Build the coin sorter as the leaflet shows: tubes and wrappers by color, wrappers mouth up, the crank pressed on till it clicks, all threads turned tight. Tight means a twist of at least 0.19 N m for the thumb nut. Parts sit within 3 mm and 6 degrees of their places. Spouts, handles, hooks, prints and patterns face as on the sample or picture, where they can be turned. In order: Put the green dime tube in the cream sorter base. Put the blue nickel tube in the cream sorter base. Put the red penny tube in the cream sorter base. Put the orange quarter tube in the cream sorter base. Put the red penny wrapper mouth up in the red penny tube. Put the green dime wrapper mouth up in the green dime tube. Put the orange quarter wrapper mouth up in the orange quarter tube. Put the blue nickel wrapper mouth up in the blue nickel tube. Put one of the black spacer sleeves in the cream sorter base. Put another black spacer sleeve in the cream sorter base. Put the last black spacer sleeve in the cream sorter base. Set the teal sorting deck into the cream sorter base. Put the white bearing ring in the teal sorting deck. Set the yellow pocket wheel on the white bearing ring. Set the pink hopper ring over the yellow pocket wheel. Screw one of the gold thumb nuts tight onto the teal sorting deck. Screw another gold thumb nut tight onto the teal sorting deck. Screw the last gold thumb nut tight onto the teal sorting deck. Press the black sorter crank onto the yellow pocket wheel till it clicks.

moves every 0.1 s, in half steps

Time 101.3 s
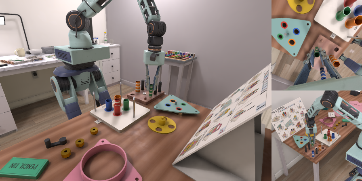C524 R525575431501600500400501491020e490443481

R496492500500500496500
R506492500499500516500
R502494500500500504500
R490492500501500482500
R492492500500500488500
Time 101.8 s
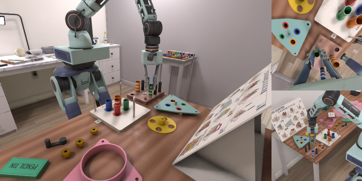C524 R525574431505600500401505491020e488440479

R500492500500500506500
R502492500498500510500
hold
hold
R504494500500500508500
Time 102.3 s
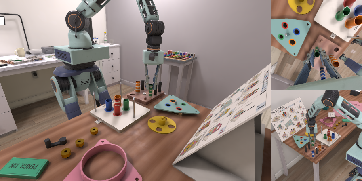C524 R525574431500600499400500491019e489442481

R506494500500500512500
R498494500500500496500
R488494500503498480500
R494494500502500494500
R506494500499500516500
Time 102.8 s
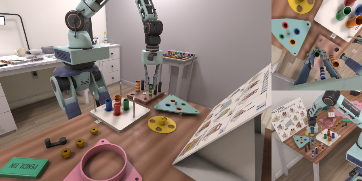C524 R525574431500600500400500491020e488441479

R502494500498500506500
R492496500501500484500
R496496500500500494500
R506496500499500518500
R502496500498500506500
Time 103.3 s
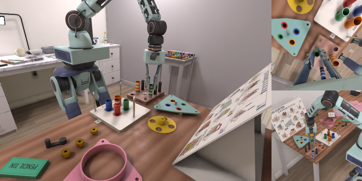C524 R525574431498600500400498491020e490443481

R490496500501500482500
R490496500501500486500
R500496500500500506500
R502496500500500512500
hold
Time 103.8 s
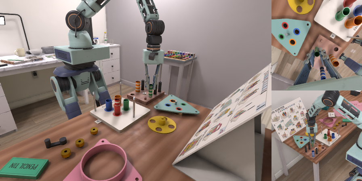C524 R525574431500600500400500491019e489441480

hold
R504496500498498508500
R506496500498498512500
R498496500500500496500
R488496500503500478500e467466477
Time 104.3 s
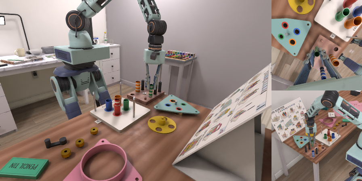C524 R525574431501600500400501490020e490442481

R494496500500500494500e492492500
R506494500499500518500
R502494500500500506500
R492494500501500484500
R496494500500500496500
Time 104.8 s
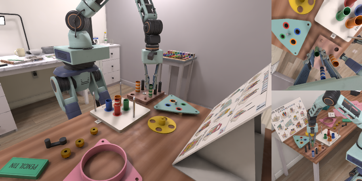C524 R525573431504600500401504491020e488440479

R506494500499500516500
R502494500498500506500
R490494500501500482500
R490494500500500488500
R500494500500500506500
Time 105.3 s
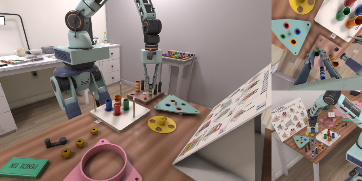C524 R525573431503600500401503490020e487439479

R502494500498500510500
hold
hold
R504494500500500508500
R508494500500500512500
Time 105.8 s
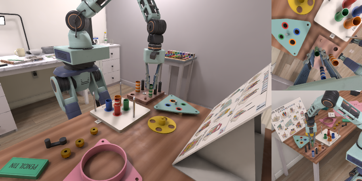C524 R526573431496600499400496491020e489442482

R498494500500500496500
R488494500501500478500
R494494500500500494500
R506494500499500516500
R502494500500500506500
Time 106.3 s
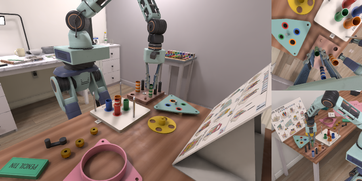C524 R526573431496600500400496491020e489442482

R490494500501500484500
R496494500500498494500
R508494500499500516500
R502494500500500506500
R490494500501500482500
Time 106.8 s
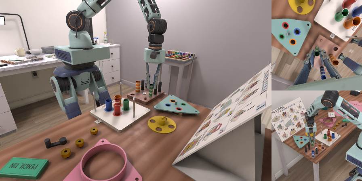C524 R525572431500600500400500490020e489442481

R490494500501500486500
R500494500500500506500
hold
R502494500500500504500
hold
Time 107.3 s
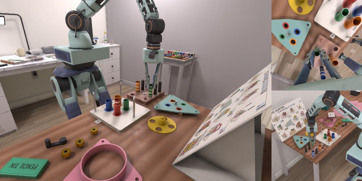C524 R525572431500600500400500491019e488441480

hold
R506494502500500508500
R508494502498500512500
R498494500500498496500
R488494500501498478500
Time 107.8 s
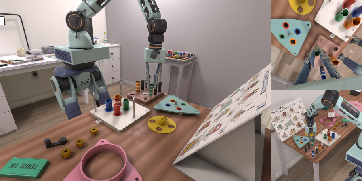C524 R525572431500600500400500490020e489442481

R494494500500500494500
R508494500499500516500
R502494500500500506500
R490494500501500484500
R496494500500500494500
